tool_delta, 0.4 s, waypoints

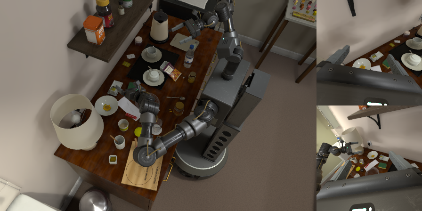R 166 952 1049, -88 32 -34, -33 8 94, 110. L -125 1126 802, -60 33 73, 80 35 49, 110. Base. Camera 1458, 5 86 51, 100 -6 0

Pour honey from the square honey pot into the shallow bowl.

R500500499500500500500 L501501500 B500500618
